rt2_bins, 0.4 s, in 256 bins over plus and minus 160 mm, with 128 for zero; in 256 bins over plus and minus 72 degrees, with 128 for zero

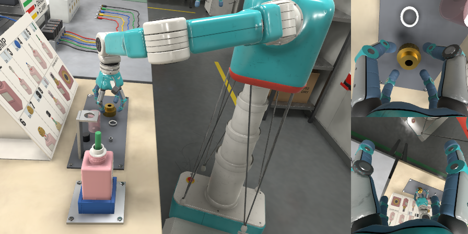R 282 -5 358, 0 0 -100, 0 100 0, 126, tips 0 -73 123, 72 0 123, 0 72 123, -72 0 123. L 482 316 42, 0 0 -100, 17 98 0, 60, tips 0 37 123, 37 0 123, 0 -36 123, -36 0 123. Base. Camera 136 1101 591, 12 -82 -56, -96 -24 14

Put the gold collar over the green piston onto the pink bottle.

0 128 128 128 128 128 128 0 128 128 128 128 128 128 128 128 128 128 128 128 128 128 115 128 128 128 152 128 125 128 124 128 128 128 132 128 132 128 128 128 128 128
